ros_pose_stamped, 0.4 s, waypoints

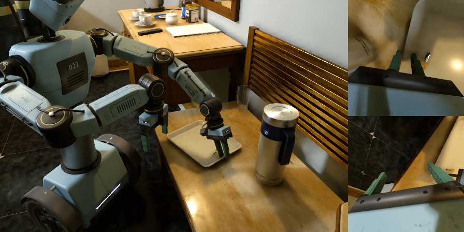R 486 -30 186, 0 0 -100, 0 100 0, 110. L 673 186 25, 40 -18 -90, -82 36 -44, 27. Camera 936 -677 770, -42 74 -53, 88 48 -3
right_pose: {position: {x: 0.4857, y: -0.0297, z: 0.1860}, orientation: {x: 0.000, y: 1.000, z: 0.000, w: 0.000}}
right_gripper: {position: 0.1100}
left_pose: {position: {x: 0.6728, y: 0.1859, z: 0.0249}, orientation: {x: -0.531, y: 0.817, z: -0.189, w: 0.121}}
left_gripper: {position: 0.0272}

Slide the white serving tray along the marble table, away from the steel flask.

right_pose: {position: {x: 0.4857, y: -0.0298, z: 0.1858}, orientation: {x: 0.000, y: 1.000, z: 0.000, w: 0.000}}
left_pose: {position: {x: 0.6601, y: 0.1916, z: 0.0252}, orientation: {x: -0.536, y: 0.824, z: -0.156, w: 0.099}}
left_gripper: {position: 0.0202}
